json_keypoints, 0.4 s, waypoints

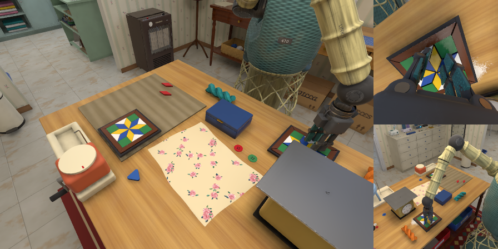R 605 194 44, 0 0 -100, 93 37 0, 34. Base. Camera 1185 -66 577, -64 -29 -71, -40 92 -1
{"arm": {"points": [605.1, 193.8, 164.1, 580.1, 183.8, 44.1, 629.8, 203.9, 44.1]}, "base": [0.0, 0.0, 0.000]}

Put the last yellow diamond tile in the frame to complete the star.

{"arm": {"points": [608.5, 189.8, 209.4, 556.5, 168.9, 89.4, 660.3, 210.7, 89.3]}, "base": [0.2, 0.0, 0.000]}
